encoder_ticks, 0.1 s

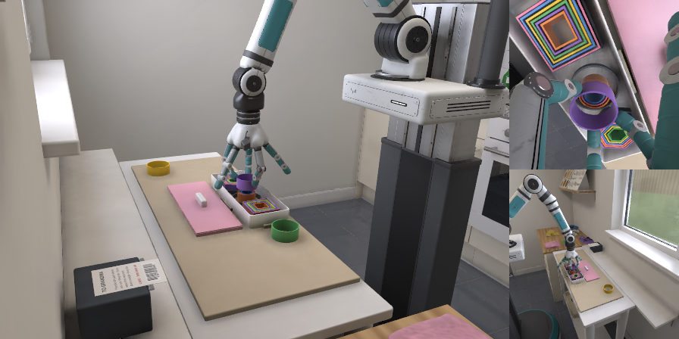R joints 6 37 121 0 22 75, 492 -41 87, 0 0 -100, 16 -99 0, 53, tips 0 -36 147, 107 -35 135, 20 28 146, -20 27 147, -106 -35 135. Torso joints 776. Base. Camera 931 947 496, -40 -85 -34, -91 41 2
2112,2474,3421,2048,2296,2906,53,0,-36,147,107,-35,135,20,28,146,-20,27,147,-106,-35,135,776,0,0,2048

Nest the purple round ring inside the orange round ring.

2120,2490,3410,2079,2301,2870,50,0,-34,146,108,-35,134,20,26,146,-20,27,147,-106,-35,135,776,0,0,2048
